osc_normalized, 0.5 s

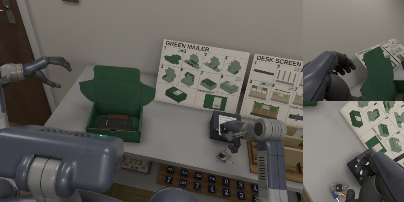R 426 -439 853, 0 0 -100, 96 29 0, 23, tips 16 20 107, 17 74 108, 6 44 75, -10 40 67, -22 39 59. L 587 203 986, 15 -76 -63, -51 49 -71, 62, tips 15 -8 124, 21 -85 125, 4 -85 125, -12 -87 122, -28 -88 109. Base. Camera -142 -133 1568, 73 -1 -68, 4 -100 6

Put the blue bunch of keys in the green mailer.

[0.010, -0.008, -0.337, -0.112, -0.033, -0.018, 0.51, 0.000, 0.000, 0.000, 0.000, 0.000, 0.000, 0.000, 0.000, 0.000, 0.000, 0.000, 0.000, 0.000, 0.000, 0.000, 0.000, 0.000, 0.000, 0.000, 0.000, 0.000, -0.30, 0.000, 0.000, 0.000, 0.000, 0.000, 0.000, 0.000, 0.000, 0.000, 0.000, 0.000, 0.000, 0.000, 0.000, 0.000, 0.000, 0.000, 0.000]
